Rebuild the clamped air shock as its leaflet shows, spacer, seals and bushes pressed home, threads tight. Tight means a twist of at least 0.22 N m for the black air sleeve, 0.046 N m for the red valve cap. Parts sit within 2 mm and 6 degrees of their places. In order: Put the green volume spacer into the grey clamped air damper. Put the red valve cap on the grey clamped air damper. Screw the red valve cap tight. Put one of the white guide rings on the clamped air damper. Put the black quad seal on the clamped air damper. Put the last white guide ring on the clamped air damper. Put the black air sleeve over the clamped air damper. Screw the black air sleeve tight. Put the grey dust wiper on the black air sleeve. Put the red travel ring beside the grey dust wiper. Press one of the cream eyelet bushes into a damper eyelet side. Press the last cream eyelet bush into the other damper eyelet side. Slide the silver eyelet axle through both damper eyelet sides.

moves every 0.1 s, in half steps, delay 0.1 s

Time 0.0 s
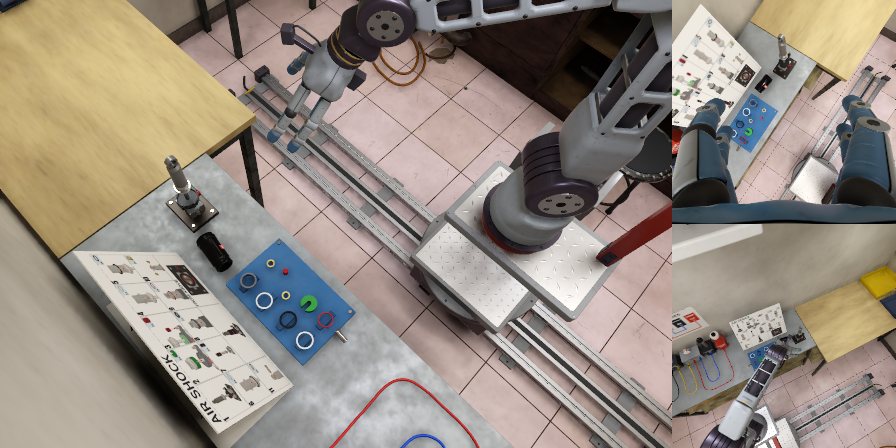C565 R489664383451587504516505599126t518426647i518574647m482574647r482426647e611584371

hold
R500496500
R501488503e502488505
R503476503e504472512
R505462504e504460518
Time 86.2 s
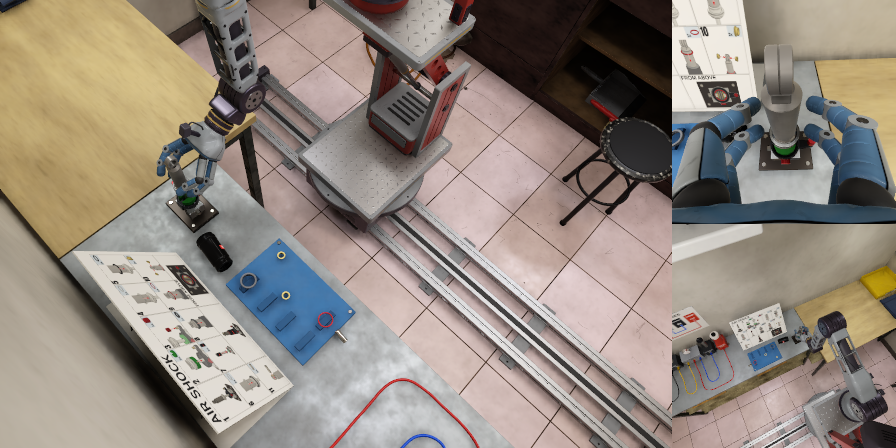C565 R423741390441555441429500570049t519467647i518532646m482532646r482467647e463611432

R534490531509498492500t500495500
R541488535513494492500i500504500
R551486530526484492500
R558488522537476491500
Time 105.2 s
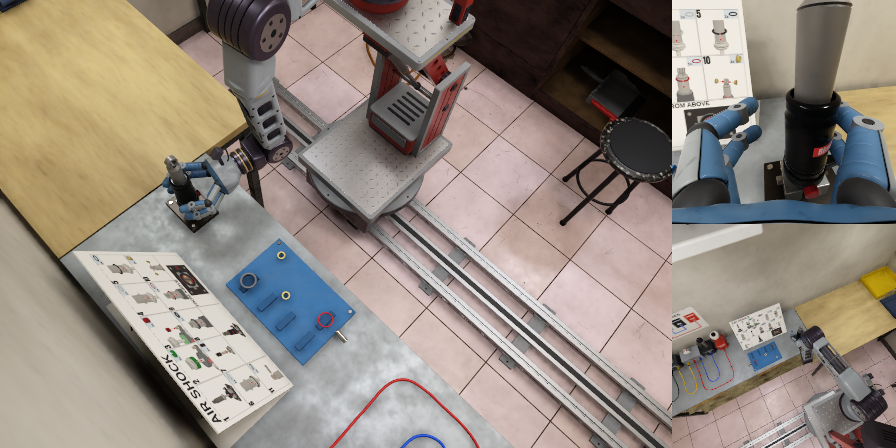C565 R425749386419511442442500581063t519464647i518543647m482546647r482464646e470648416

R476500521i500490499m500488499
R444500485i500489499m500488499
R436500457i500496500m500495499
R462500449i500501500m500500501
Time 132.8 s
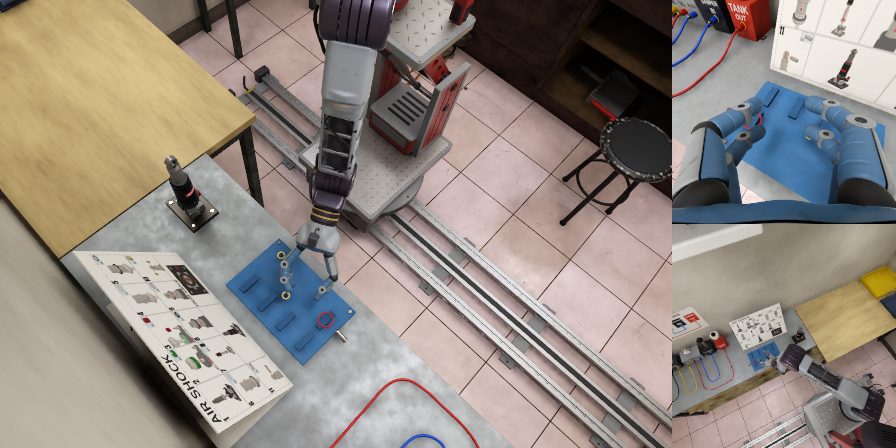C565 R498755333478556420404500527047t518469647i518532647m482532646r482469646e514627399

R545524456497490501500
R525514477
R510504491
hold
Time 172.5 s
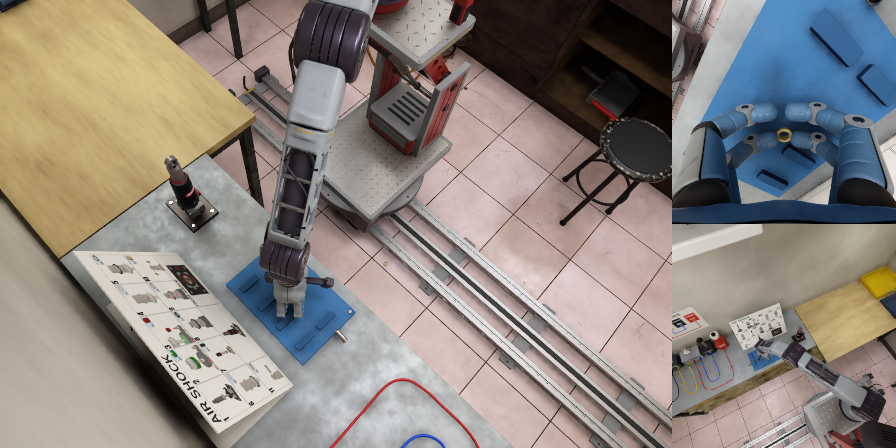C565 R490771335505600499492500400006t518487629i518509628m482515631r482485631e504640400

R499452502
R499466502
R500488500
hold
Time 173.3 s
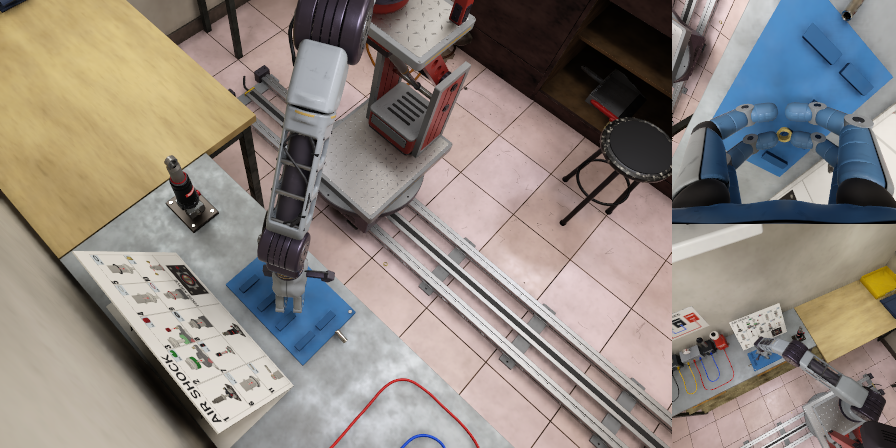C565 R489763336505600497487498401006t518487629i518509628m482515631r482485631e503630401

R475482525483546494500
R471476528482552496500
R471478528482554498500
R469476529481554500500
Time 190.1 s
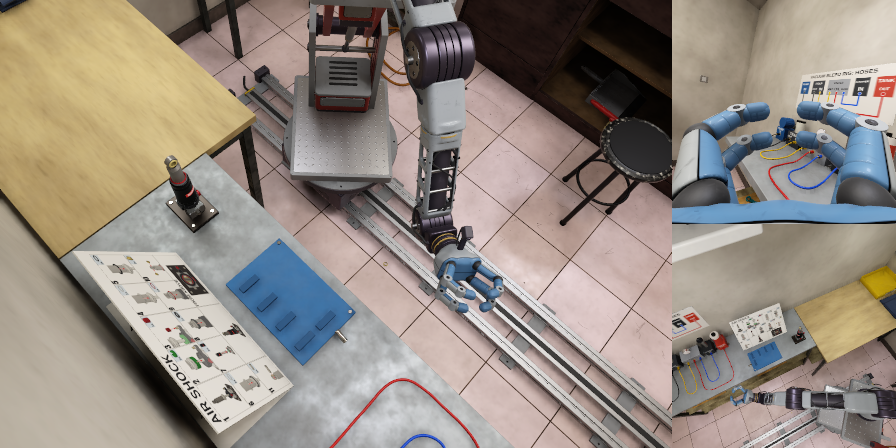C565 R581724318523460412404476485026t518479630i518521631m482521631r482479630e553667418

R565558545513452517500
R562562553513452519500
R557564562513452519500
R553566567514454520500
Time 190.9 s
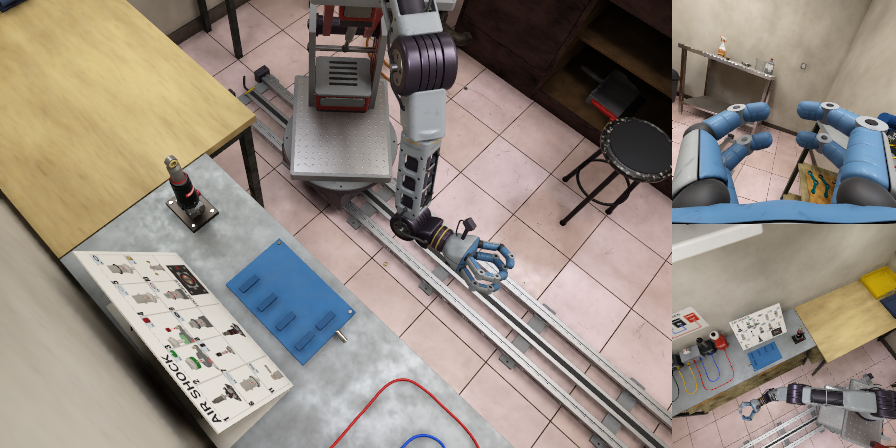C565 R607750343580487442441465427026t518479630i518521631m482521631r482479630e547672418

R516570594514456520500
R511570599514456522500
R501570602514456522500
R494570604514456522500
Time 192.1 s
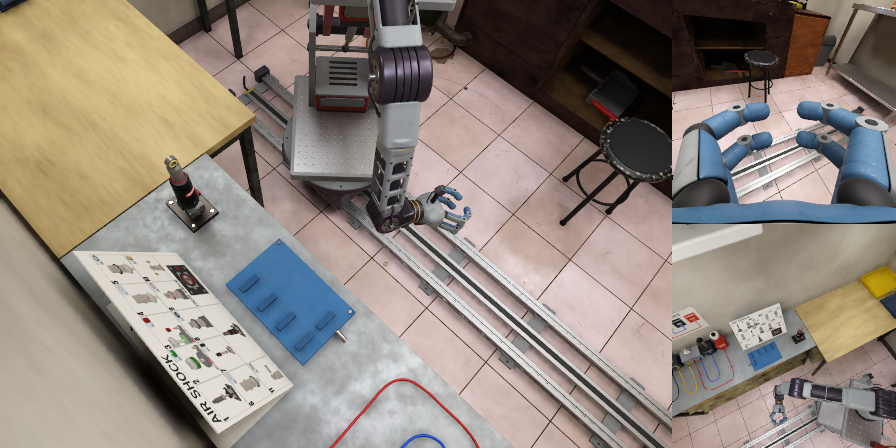C565 R599791408589534530536484408026t518479630i518521631m482521631r482479630e538680418

R428546592507458522500
R427542583506460519500
R436532565505468516500
R450522546504474514500
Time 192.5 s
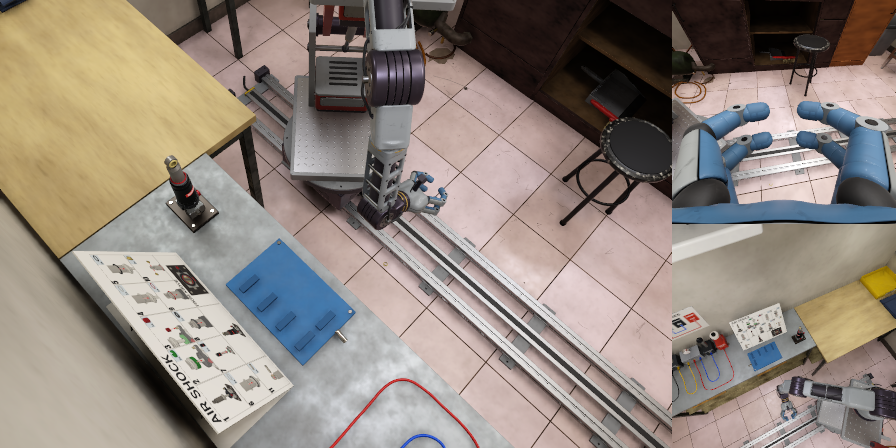C565 R584801428572544554562495422026t518479630i518521631m482521631r482479630e535683419

R472514526501484509500
hold
hold
hold
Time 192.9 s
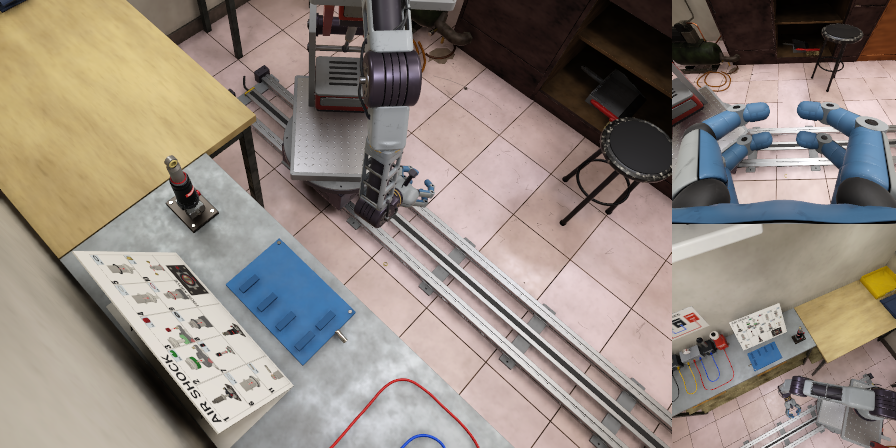C565 R577805434562547563571500430026t518479630i518521631m482521631r482479630e535684419

hold
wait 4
R501502498
R501506496e501506490
R502516494e502512475
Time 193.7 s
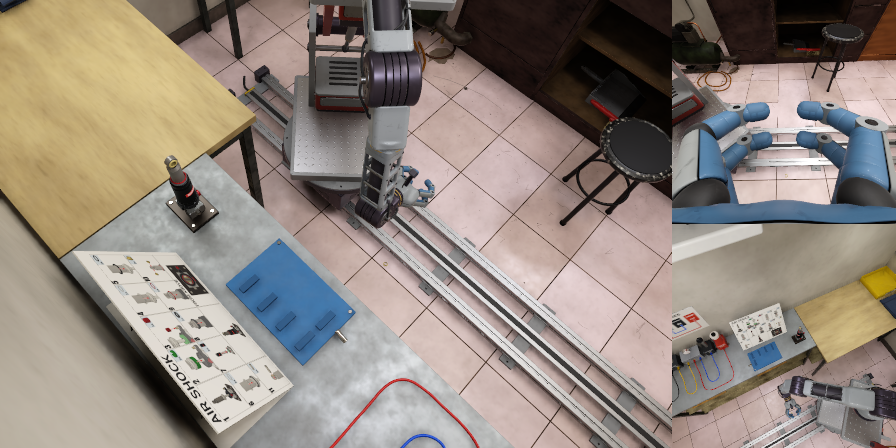C565 R577805434562547563571500430026t518479630i518521631m482521631r482479630e535684419

R500526494e502518463
R499532496e503524454
R501540498e504530451
R501548498e504540451
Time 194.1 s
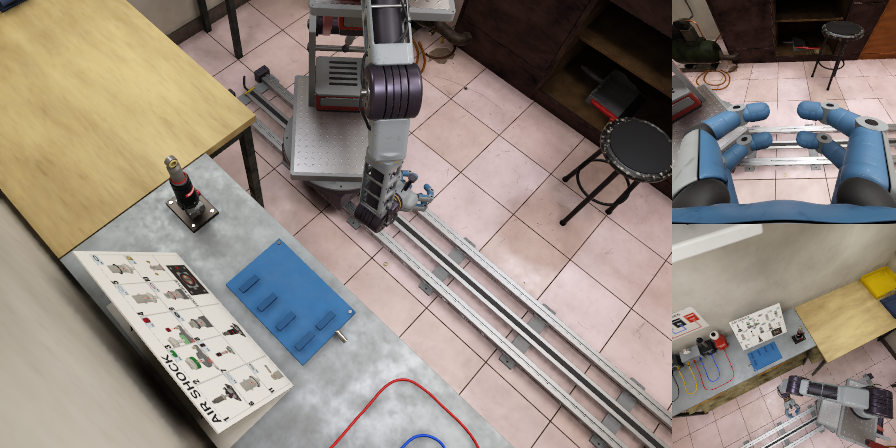C565 R577810433562547563571500430026t518479630i518521631m482521631r482479630e535687413

R501554498e505548455
R500548500e504544457
R500542500e504538457
R500540500e503536459
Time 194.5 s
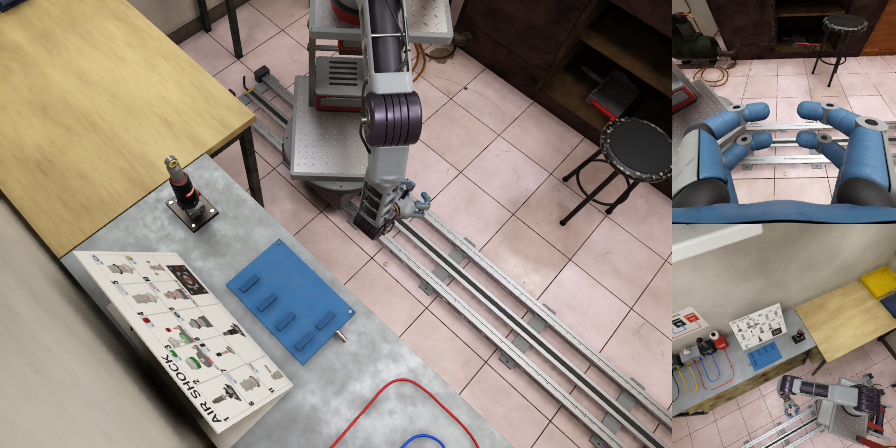C565 R577820432562547563571500430026t518479630i518521631m482521631r482479630e536696403

R500542500e505540461
R502540501e504540463
R500542500e503542465
R499540502e503542465
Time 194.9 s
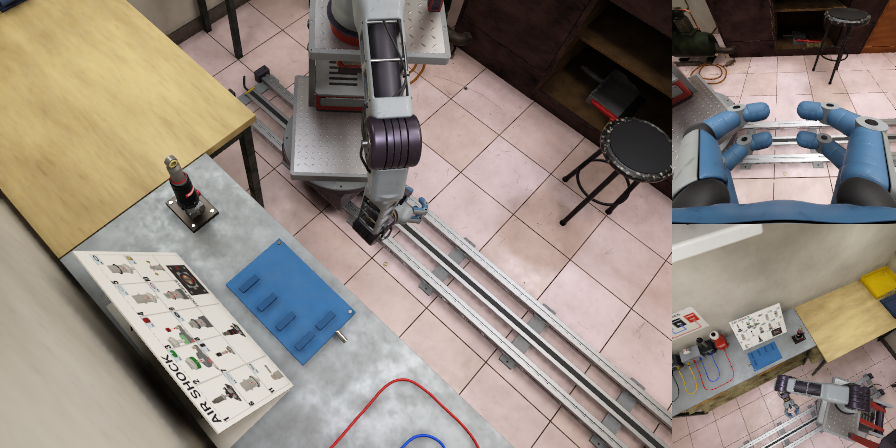C565 R577829432562547563571500430026t518479630i518521631m482521631r482479630e537704395

R499542502e505544468
R502542501e504544470
R501542503e503544472
R499540502e503542472
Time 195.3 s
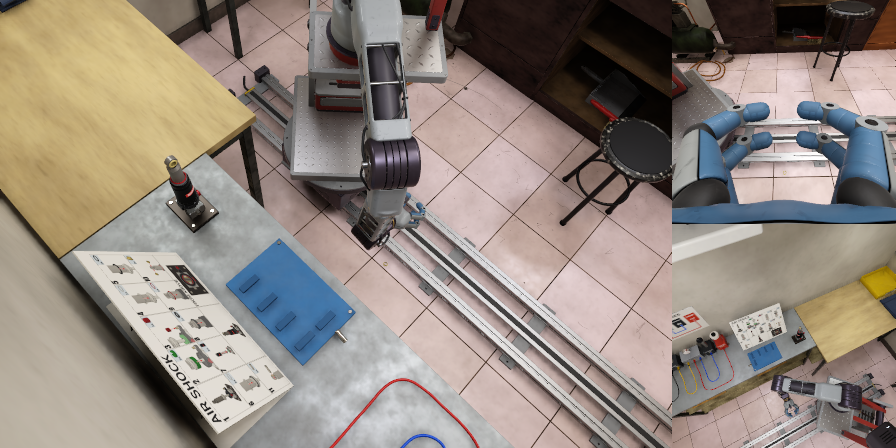C565 R577838432562547563571500430026t518479630i518521631m482521631r482479630e538713388

R499542502e503546473
R500542500e504546476
R501540503e503546478
R499540502e503544478
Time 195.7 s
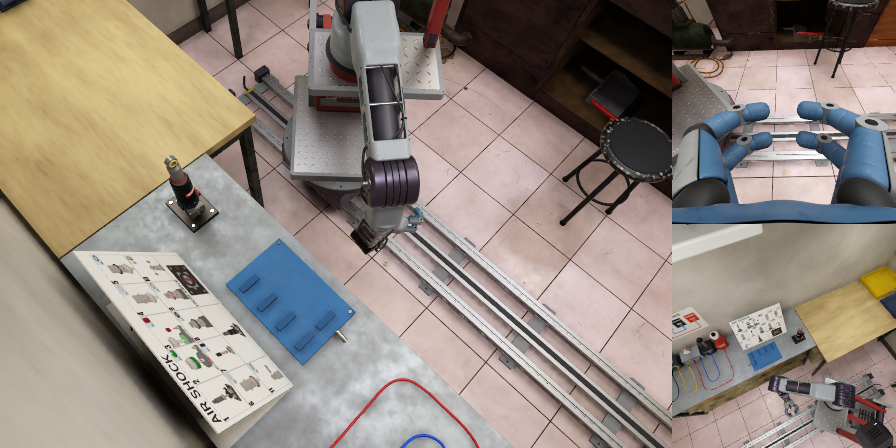C565 R577847433562547563571500430026t518479630i518521631m482521631r482479630e539725382

R499542502e503546480
R500542500e503546480
R502542501e504546482
R501542503e503548484
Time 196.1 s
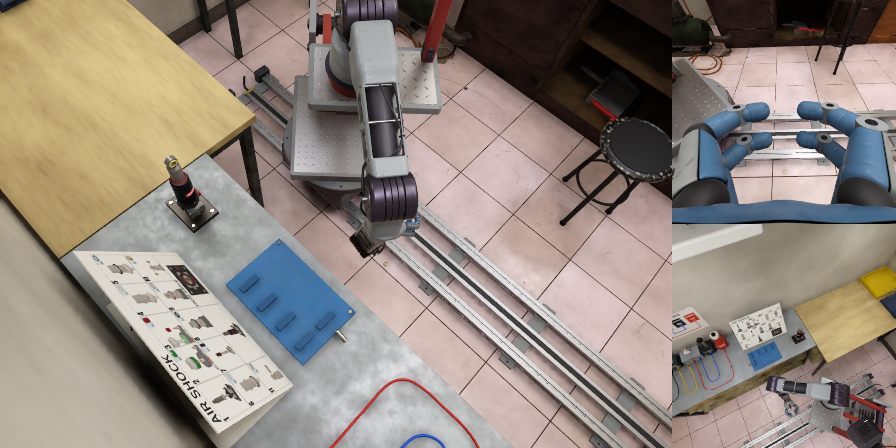C565 R577855433562547563571500430026t518479630i518521631m482521631r482479630e540732379

R499542502e503546486
R499538502e501542484
R499542502e503546486
R501540503e503546486
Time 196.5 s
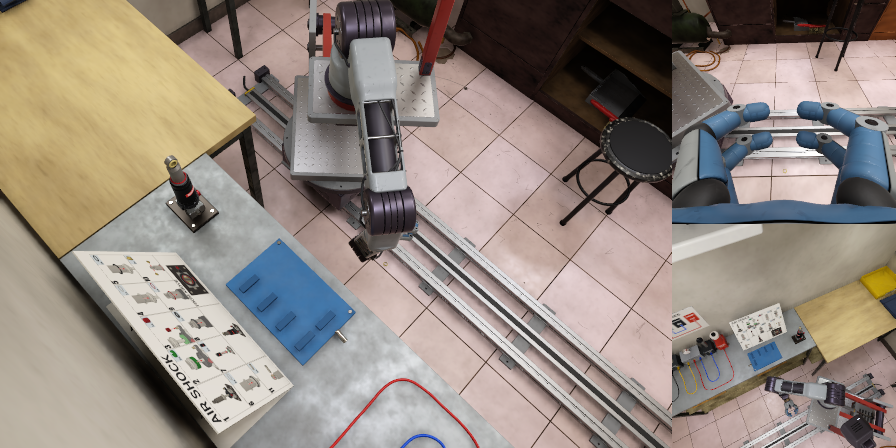C565 R577863433562547563571500430026t518479630i518521631m482521631r482479630e540741375

R501542503e502546488
R499540502e502544488
R499540502e501546490
R500538500e502542488
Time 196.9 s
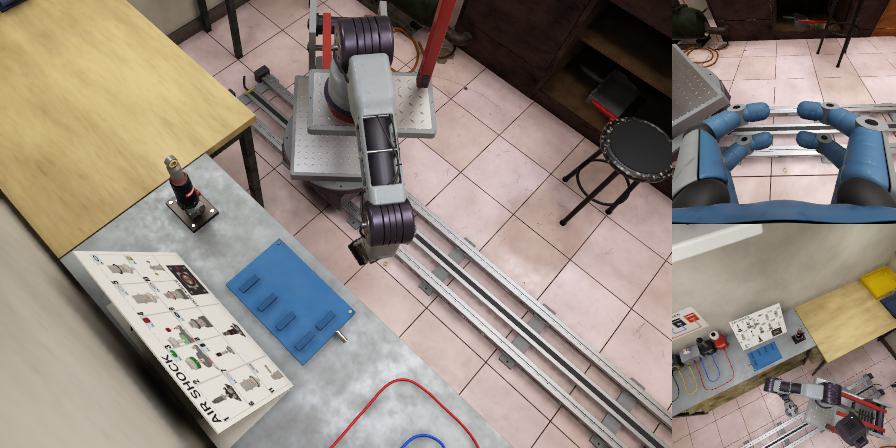C565 R577873434562547563571500430026t518479630i518521631m482521631r482479630e541752372

R501532503e503538486
R501524503e501528490
R499514502e501516496
hold
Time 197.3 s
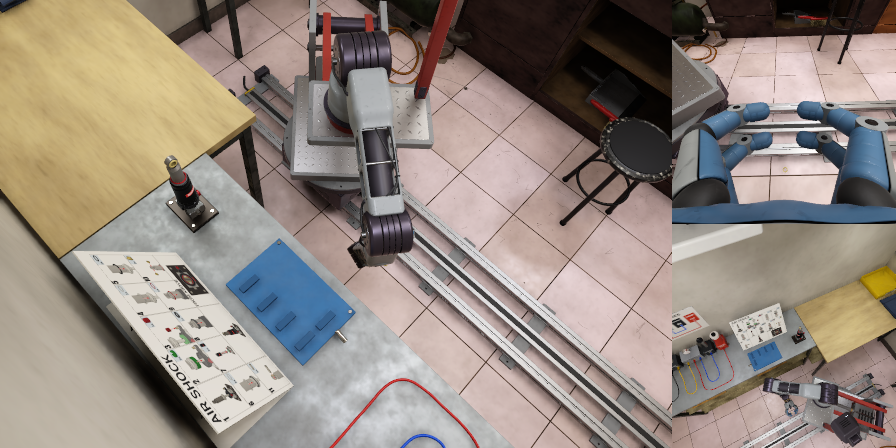C565 R577879434562547563571500430026t518479630i518521631m482521631r482479630e542758370

hold
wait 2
R500502500
R501508498e501510498
R501518498e499520496
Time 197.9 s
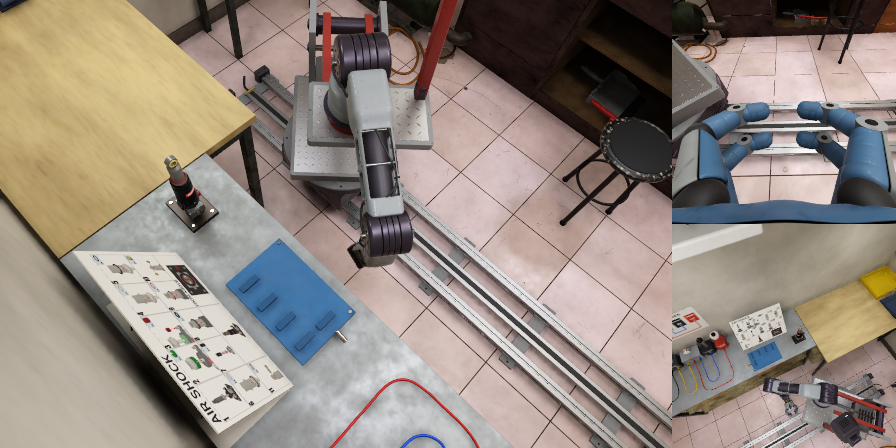C565 R577880434562547563571500430026t518479630i518521631m482521631r482479630e541758370

R500526500e500530494
R500532500e500536494
R500542500e500544494
R500550500e501552496
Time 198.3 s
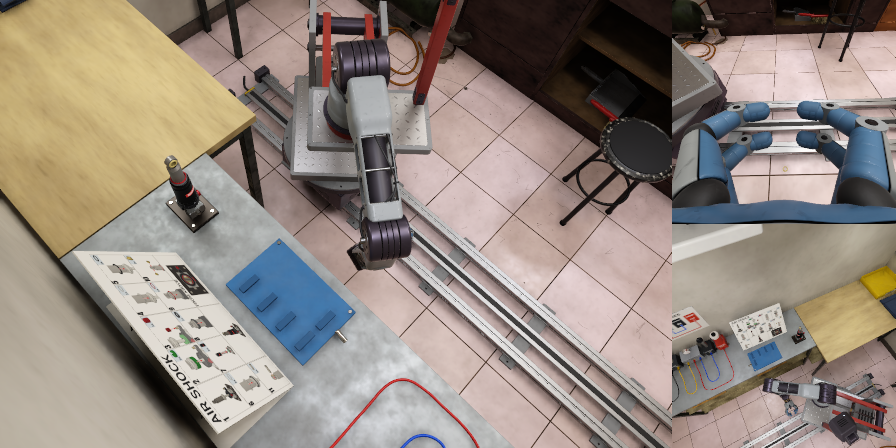C565 R577886434562547563571500430026t518479630i518521631m482521631r482479630e542766369

R500556500e501558498
R500554500e500556500
R500544500e501546498
R500540500e501542498
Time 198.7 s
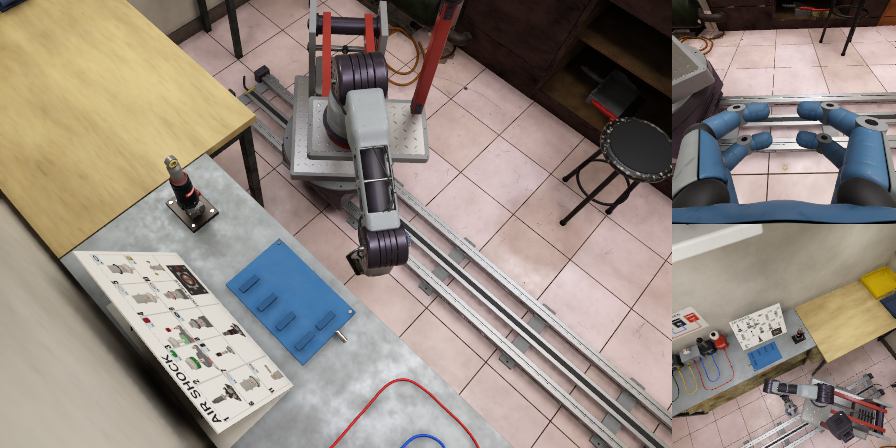C565 R577897434562547563571500430026t518479630i518521631m482521631r482479630e542777368

R500538500e501540498
R500538500e501540498
R500540500e501542498
R500544500e500546500
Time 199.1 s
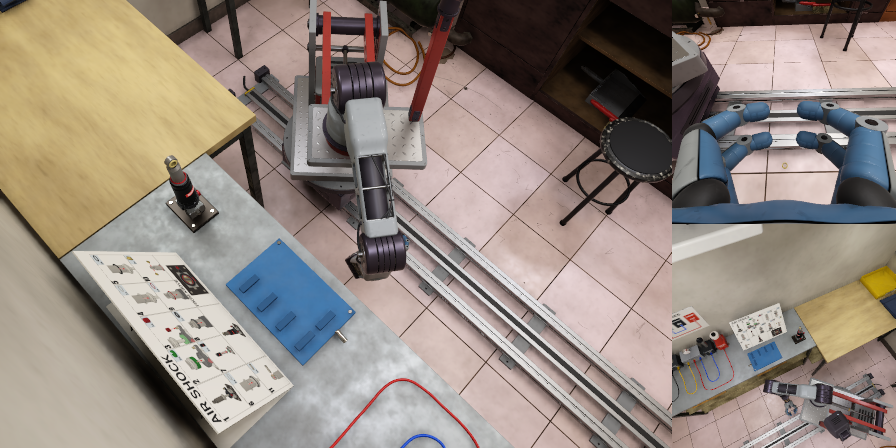C565 R577905434562547563571500430026t518479630i518521631m482521631r482479630e542785368

R499544502e500546500
R499544502e499546502
R500540500e499542502
R500538500e499538502
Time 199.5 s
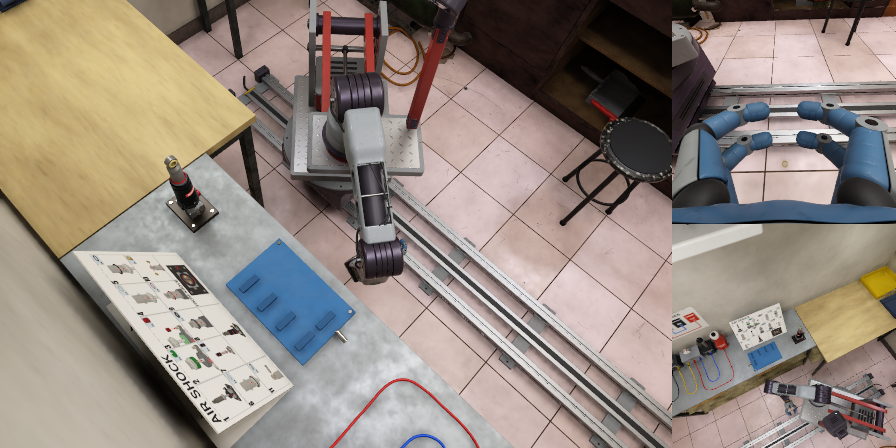C565 R577913434562547563571500430026t518479630i518521631m482521631r482479630e542792368

R500538500e499540502
R499540502e499542502
R500544500e499544504
R502546501e498546506
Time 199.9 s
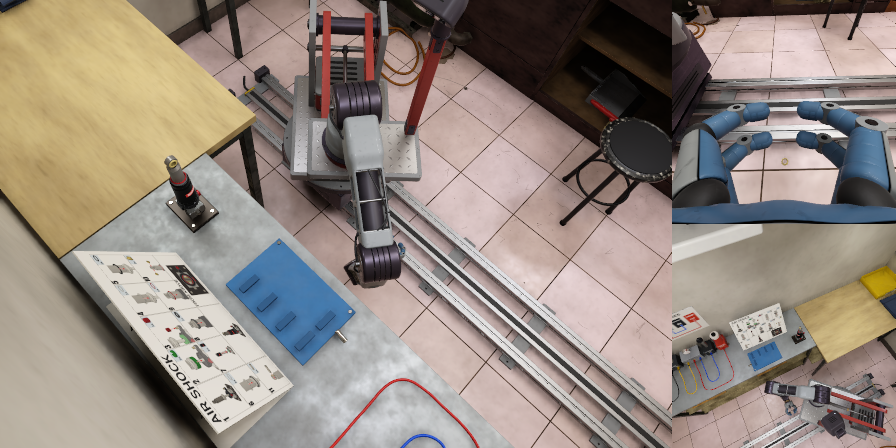C565 R577922434562547563571500430026t518479630i518521631m482521631r482479630e542803369

R502544501e498544506
R499546502e497546508
R500544500e497542508
R500540500e497538508
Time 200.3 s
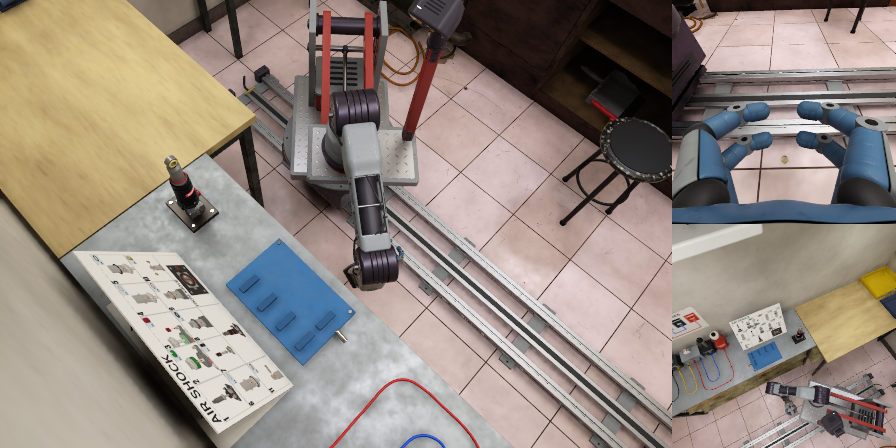C565 R577931435562547563571500430026t518479630i518521631m482521631r482479630e542810370

R500532500e498532506
R500536500e497536508
R500538500e497538508
R500542500e499540510
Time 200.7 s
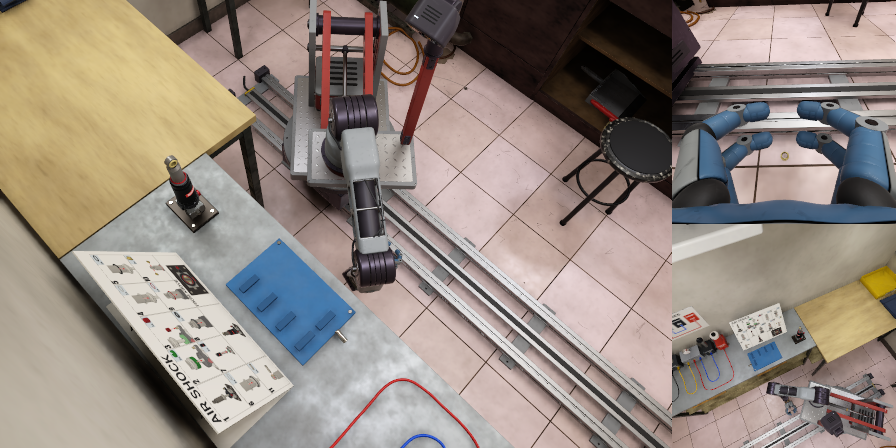C565 R577938435562547563571500430026t518479630i518521631m482521631r482479630e541817371

R500542500e499540510
R500546500e495544513
R500546500e495544513
R500542500e495540513
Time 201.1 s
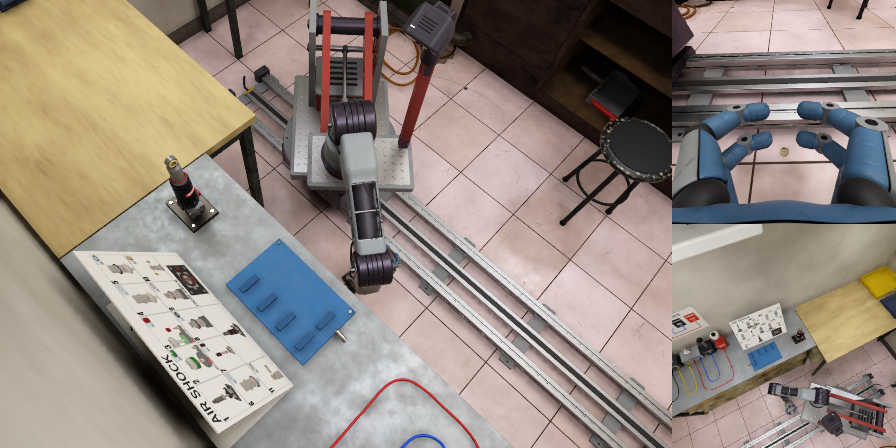C565 R577947435562547563571500430026t518479630i518521631m482521631r482479630e541826373

R500534500e496532511
R501526498e497524509
R501516498
R501508498
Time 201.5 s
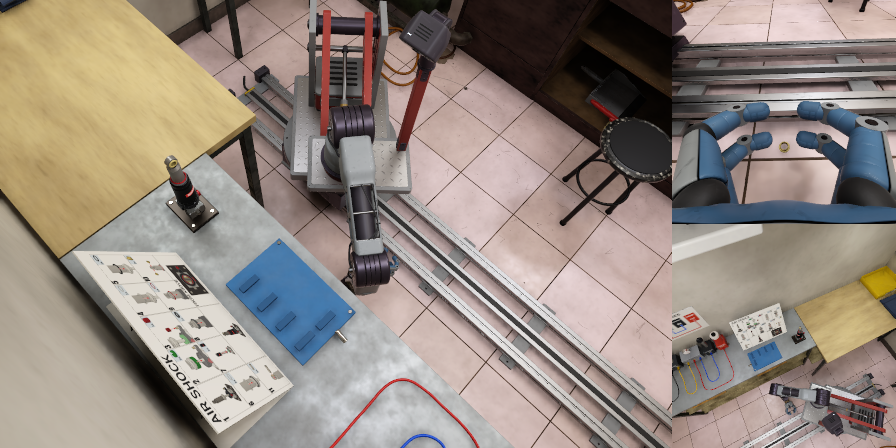C565 R577955434562547563571500430026t518479630i518521631m482521631r482479630e540832376

hold
hold
hold
R502524505506500494500
